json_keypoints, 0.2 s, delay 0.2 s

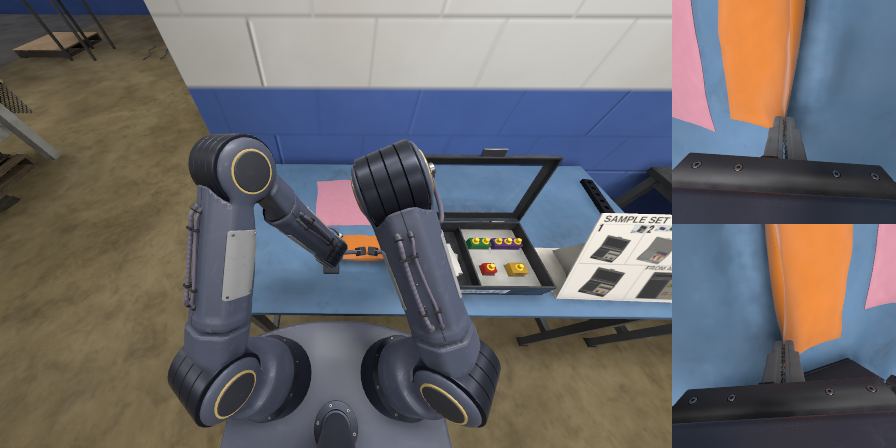R 400 -191 37, 36 0 -93, 93 -1 36, 2. L 403 14 38, 37 0 -93, -93 1 -37, 2. Base. Head 0 54. Camera 46 0 744, 58 0 -81, 0 -100 0
{"right": {"points": [356.6, -190.6, 149.3, 389.5, -190.7, 33.3, 410.2, -191.0, 41.3]}, "left": {"points": [358.0, 13.7, 149.7, 392.2, 13.7, 34.1, 412.8, 13.6, 42.4]}, "base": [0.0, 0.0, 0.000], "head": [0.000, 0.949]}

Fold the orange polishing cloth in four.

{"right": {"points": [330.1, -191.3, 131.4, 374.1, -191.5, 19.3, 392.1, -191.6, 28.2]}, "left": {"points": [332.7, 14.5, 132.6, 376.0, 14.4, 20.2, 394.0, 14.3, 28.9]}, "base": [0.0, 0.2, 0.000], "head": [-0.002, 0.948]}
